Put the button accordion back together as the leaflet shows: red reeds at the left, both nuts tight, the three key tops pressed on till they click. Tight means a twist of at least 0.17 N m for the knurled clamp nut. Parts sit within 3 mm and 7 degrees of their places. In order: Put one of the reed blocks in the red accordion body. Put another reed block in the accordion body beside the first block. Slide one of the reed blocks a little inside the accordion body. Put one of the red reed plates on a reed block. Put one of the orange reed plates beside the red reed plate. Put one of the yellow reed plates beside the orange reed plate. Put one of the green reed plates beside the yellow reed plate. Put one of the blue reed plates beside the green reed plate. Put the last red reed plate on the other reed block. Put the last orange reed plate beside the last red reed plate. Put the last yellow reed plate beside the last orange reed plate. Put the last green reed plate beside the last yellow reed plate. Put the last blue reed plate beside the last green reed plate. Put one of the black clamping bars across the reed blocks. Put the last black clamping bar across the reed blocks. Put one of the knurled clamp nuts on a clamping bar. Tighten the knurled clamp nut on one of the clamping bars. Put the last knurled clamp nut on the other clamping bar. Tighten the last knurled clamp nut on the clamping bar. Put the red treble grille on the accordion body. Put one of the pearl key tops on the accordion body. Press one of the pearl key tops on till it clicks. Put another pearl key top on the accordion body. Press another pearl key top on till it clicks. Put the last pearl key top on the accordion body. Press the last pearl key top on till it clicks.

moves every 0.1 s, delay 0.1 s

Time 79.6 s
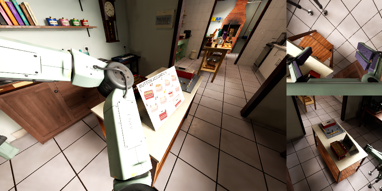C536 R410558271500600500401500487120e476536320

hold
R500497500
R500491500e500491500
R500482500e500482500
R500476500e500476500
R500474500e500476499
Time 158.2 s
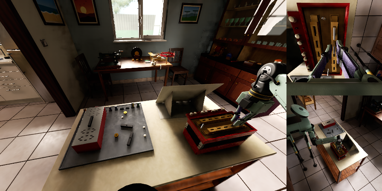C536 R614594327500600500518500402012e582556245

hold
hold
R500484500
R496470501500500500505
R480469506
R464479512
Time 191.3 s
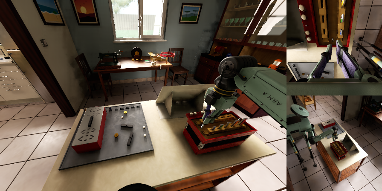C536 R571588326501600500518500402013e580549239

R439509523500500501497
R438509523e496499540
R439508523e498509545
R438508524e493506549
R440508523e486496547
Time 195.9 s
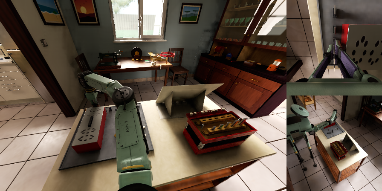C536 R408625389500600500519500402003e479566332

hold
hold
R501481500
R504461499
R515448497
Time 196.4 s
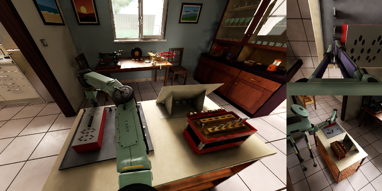C536 R409620389500600500519500402003e479565331

R528449494
R545461491
R558474488
R564486487
R565492486e565492489
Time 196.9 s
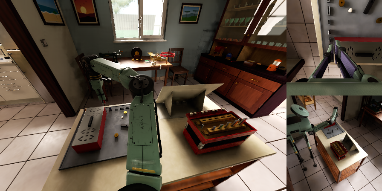C535 R429600384500600501519501402003e497551329

R567494486e564495485
R567493486
R566493486
R567493486
R567493486
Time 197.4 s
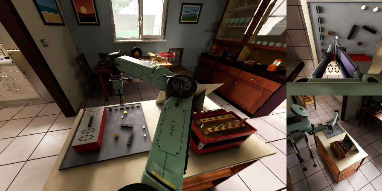C535 R464596377500600501519501402003e530547320

R567493486
R566494486
R567494486e541503465
R566493486e537505465
R566493487e533504464
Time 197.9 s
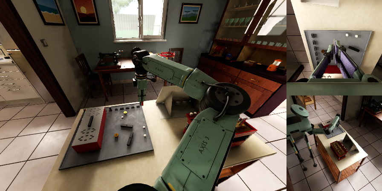C535 R499592369500600501519501402003e554545302

R567493487e529504465
R565493486
R566494486500501500500
R566493486
R565493487
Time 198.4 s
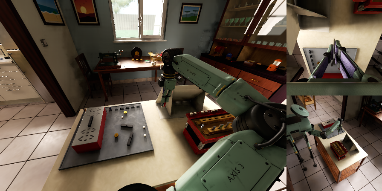C536 R534588362499600501519501402003e570548283

R564493487
R565493486
R566494486
R567494486
R565495487
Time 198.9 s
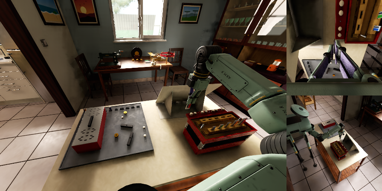C535 R569584354499600500518501402003e576550269

R565495487
R565495487
R566495487
R563496487
R557500489500501498500
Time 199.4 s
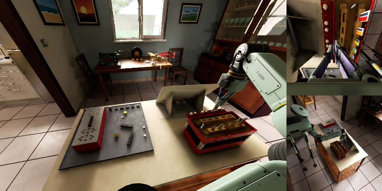C535 R603581347498600500518501402003e578551265

R549505491
R532511495
R516514498
R506510500
hold
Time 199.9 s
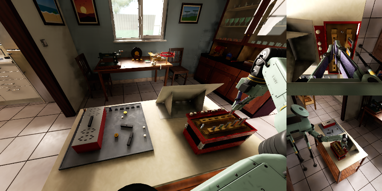C536 R622586343500600500518500402003e577553269

hold
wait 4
R500501500
R500504500
R500506501500499500500
R500506501
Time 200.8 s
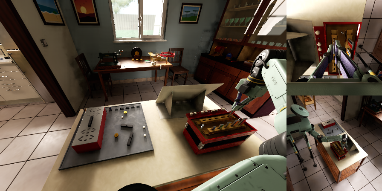C535 R622587343500600500518500402003e578553269

R500506500
R500506500
R500506500
R500505500
R500505500
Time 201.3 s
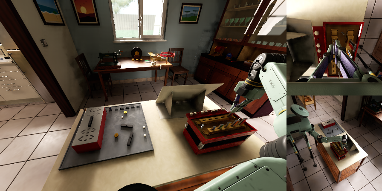C536 R622590343500600500519500402003e579555268

R500506500
R500505500
hold
hold
R500500500500500500514
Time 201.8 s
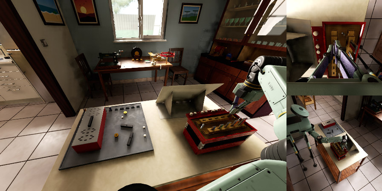C535 R622592343500600500518500402003e579556267

R500500500500500500506
hold
hold
hold
hold
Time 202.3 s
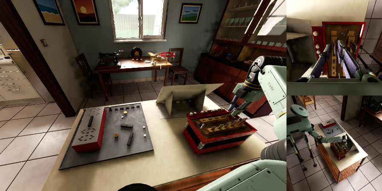C535 R622592343500600500518500402019e579556267

hold
hold
hold
hold
R499484500
R495470501500500500505
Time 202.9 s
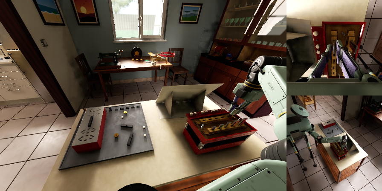C536 R622592343500600500518500402012e579556267

R478471504
R460484508
R446497510e504500490
R438504511499500500497
R437508512
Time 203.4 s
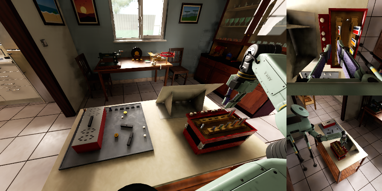C535 R607582346501600500519500402017e578551266

R436509512500500501500
R436509512
R436509512
R434509512
R435509512
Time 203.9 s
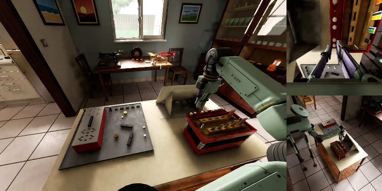C535 R573587353501600500519500402014e578552266

R436509512
R436509512
R436509512
R437509512e486500531
R437509512
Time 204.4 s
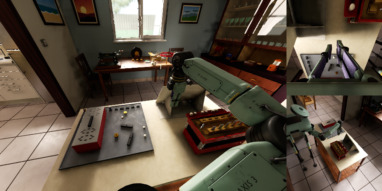C535 R539591359501600500518500402014e573549278

R436509512
R436509512
R435509512
R437508513
R436509513
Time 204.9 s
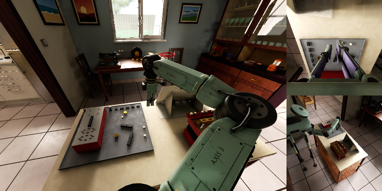C536 R505596365501600500518500402014e561548296

R436509512e464503536
R437509511
R438508512
R436508512
R435509513
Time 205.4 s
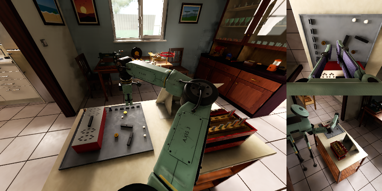C535 R472601372501600499519499402014e541548315

R436509513
R436509512501499501500
R436509512
R438509512
R438508512
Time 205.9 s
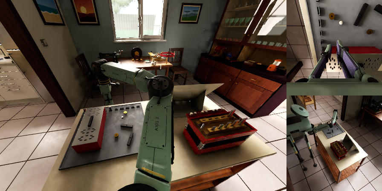C536 R437605379500600499519499402014e512551328

R437509512
R439510513
R445513511
R456516509
R472517507
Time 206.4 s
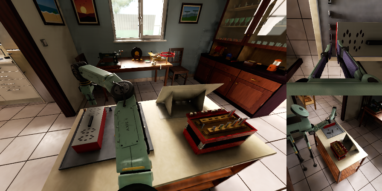C536 R405610384500600499519499402014e476559330

R487516505
R497510503
hold
hold
R500500500500500500500
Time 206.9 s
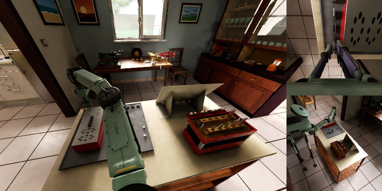C536 R397617386500600500519500402014e466564328

hold
hold
hold
R500512500
R500524500
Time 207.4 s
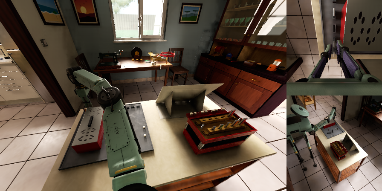C535 R397617386500600500519500402014e466564328

R500526501
R500519501
R500510500
hold
R500500500
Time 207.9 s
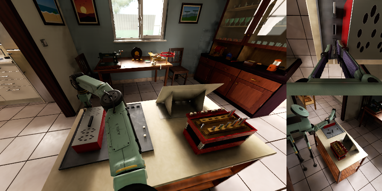C535 R397627386500600500519500402014e467568329

R500500500500500500486
hold
hold
hold
hold
hold
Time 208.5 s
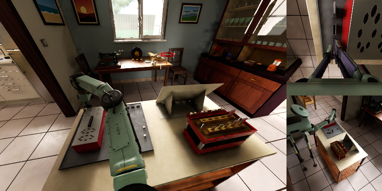C536 R397627386500600500519500402004e467568329

hold
hold
hold
hold
R500493500
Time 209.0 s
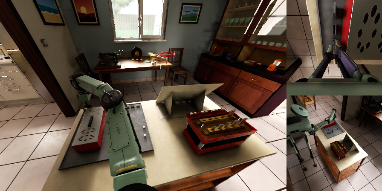C536 R397627386500600500519500402003e467568329

R500485500
R501475499
R504467499
R516458497
R530453494
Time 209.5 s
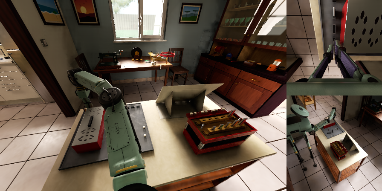C536 R398617386500600500519500402003e467564328

R546463491
R558477488
R565488487
R568491486e572490496
R566493486
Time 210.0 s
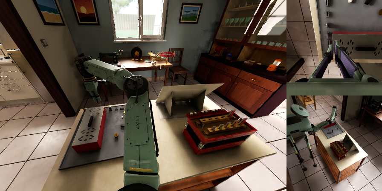C536 R422601381500600501519502402003e496551329

R567494486
R567494486
R565494487
R567494486
R567494486
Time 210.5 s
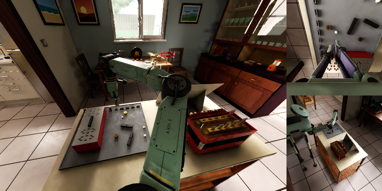C536 R457597374500600501519501402003e530547320

R565494487e547501469
R567494487e546503466
R567494486e542503465
R567494486e539503462
R566494486e534504462
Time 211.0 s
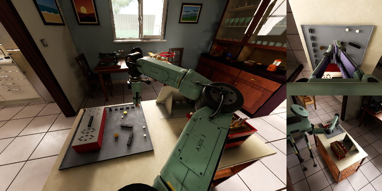C536 R492594366500600501519501402003e555547303

R566494487499501500500e530505463
R566494487e527505463
R567493486e524506463
R567493486500500499500
R565494487
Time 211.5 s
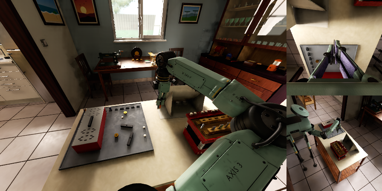C536 R527590359499600500518500402003e571549282

R565494487
R566494486
R566493487
R566493487
R566494487
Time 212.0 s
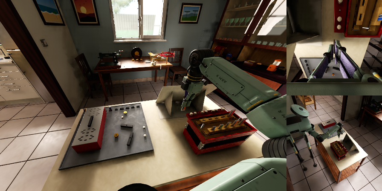C535 R561587352499600500519500402003e578552267

R566494487
R565494487
R565495487
R558499488
R548504491
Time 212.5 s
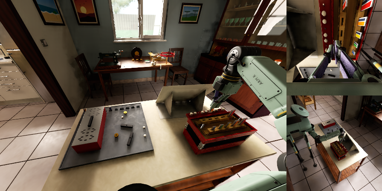C535 R596584344499600500518500402003e579552261

R532510495
R517514498
R506510500
hold
R499500501
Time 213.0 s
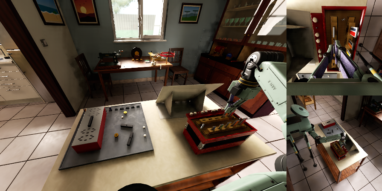C536 R611588341500600500518500402003e580555261

hold
hold
R500500500
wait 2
R500501500
R500503500500501500500
R500505500
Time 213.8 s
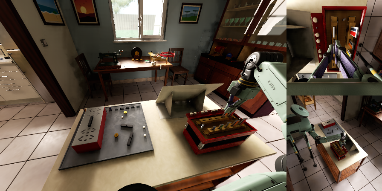C536 R611588341500600500518500402003e580555261

R500506500
R499506500e500498497
R499506500e499495496
R500506499
R501505500
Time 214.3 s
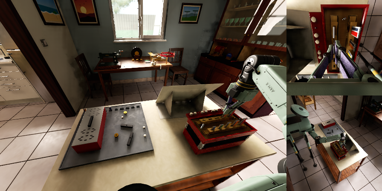C535 R611591341500600500518500402003e580555260

R501506500
R500506500
R500505500
hold
hold
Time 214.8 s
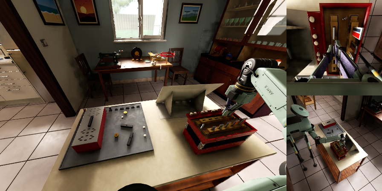C536 R611594341500600500518500402003e581556259

R500500500500500500514
R500500500500500500506
hold
hold
hold
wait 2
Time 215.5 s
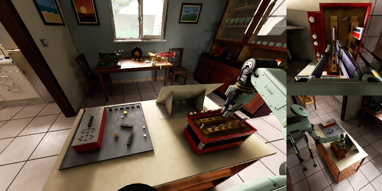C536 R611594341500600500518500402012e581556259

hold
R499482500
R494467501500500500505
R477470504
R459484508
R445497510499500500497
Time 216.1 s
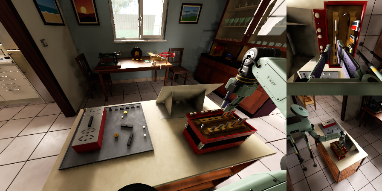C535 R605584342500600500518500402017e579551260

R438505511
R437508512
R437509512
R436509512
R434509512
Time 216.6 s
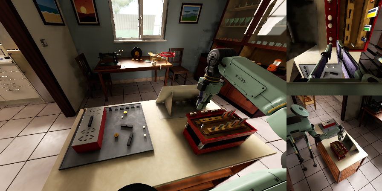C535 R572587348501600500517499402014e578548261

R436509512
R436509512
R436509513
R435509513e489499529
R436509512
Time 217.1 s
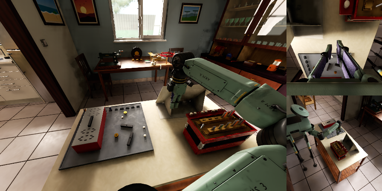C535 R538591355501600499517499402014e574546272

R437509512501499501500
R437509512e483508539
R436509512e480513543
R438509512e474507541
R435509512e468501540
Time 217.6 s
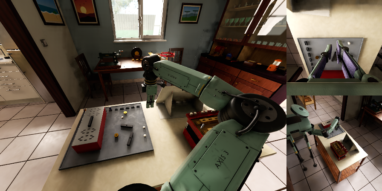C536 R505596361501600500518500402014e564547292

R436508512
R436509512
R436509512
R436508512
R436508512
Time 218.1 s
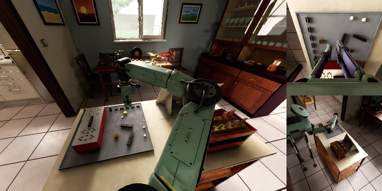C536 R470601368500600500518500402014e545547312

R437509512
R435509513
R437508513
R438508512e444513518
R437509512500499501500
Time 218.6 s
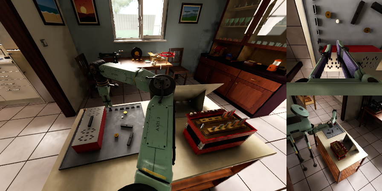C536 R436605374501600500518499402014e516549326

R436510513
R437509513
R437509513
R439510513
R447512511
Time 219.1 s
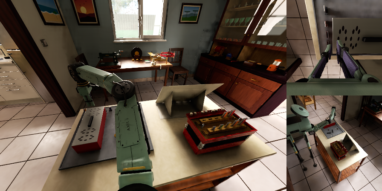C535 R403610381500600498519498402014e480558330

R457514509502500500500
R471516507
R485517505
R495512504
hold
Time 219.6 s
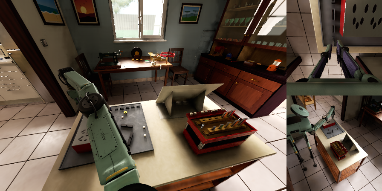C535 R386618384500600499519499402014e450567321

hold
R501500501
hold
hold
hold
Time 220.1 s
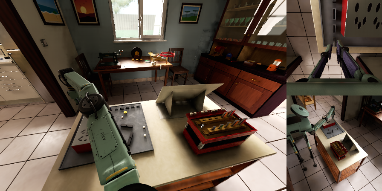C536 R386618384500600500519500402014e450567321

R500512501
R500523501
R500525501
R500519500
R501510500
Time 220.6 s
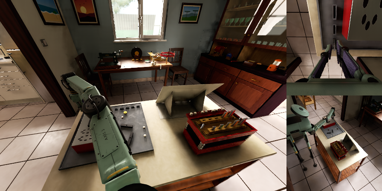C536 R386627384500600500519500402014e452570322

hold
hold
R499500500500500500486
hold
R500500500
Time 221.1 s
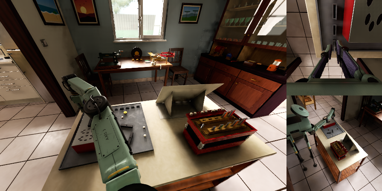C535 R386628384500600500519500402011e452571323

hold
hold
hold
hold
hold
